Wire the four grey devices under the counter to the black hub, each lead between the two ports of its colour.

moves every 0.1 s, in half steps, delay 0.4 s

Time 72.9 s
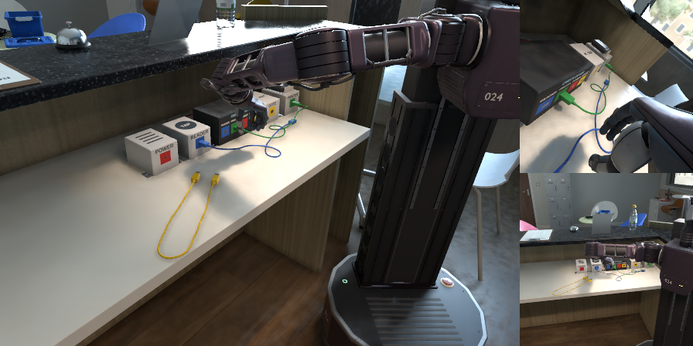C530 R501600488496599511562494578027t513520604i518559605m504559605r489559602l477561592e533534417

B469526500
B478519500
B488511500
hold
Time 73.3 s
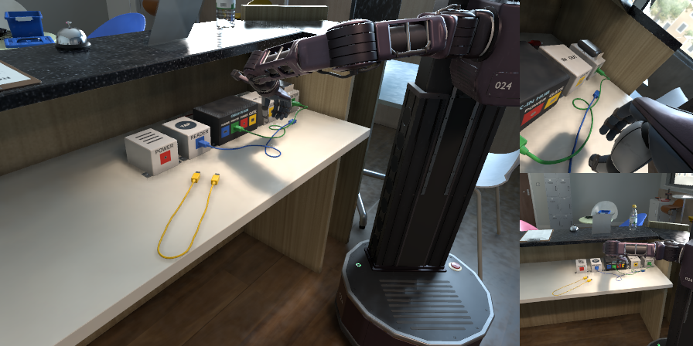C530 R518600509496599511562494578027t513520604i518559605m504559605r489559602l477561592e550534438

hold
hold
hold
hold
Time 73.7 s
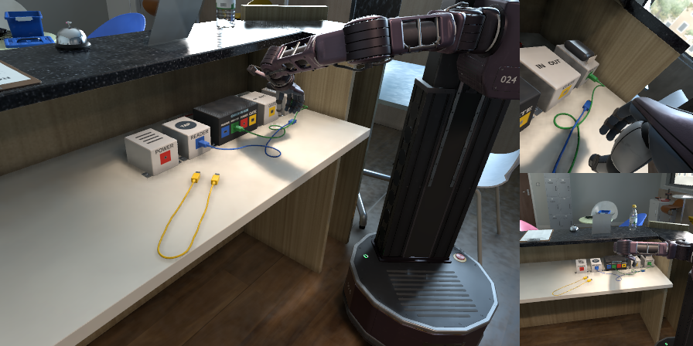C530 R527600519495599511562494578027t513520604i518559605m504559605r489559602l477561592e559535449

hold
hold
R508500504500490500500
R515500512500478500500
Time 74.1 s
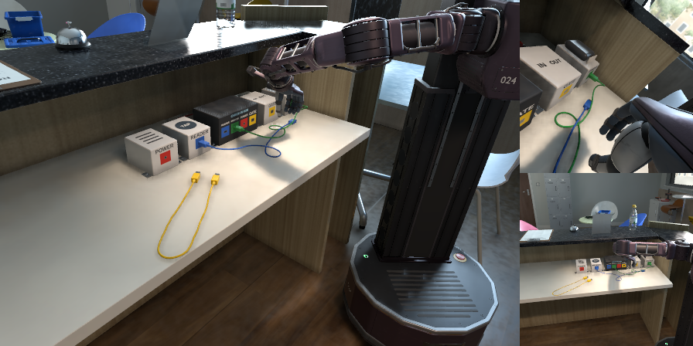C530 R526600518496599511562494578027t513520604i518559605m504559605r489559602l477561592e559534448

R524500519498464501500
R527500524497454499500
R531500527497446499500
R529500530497442499500
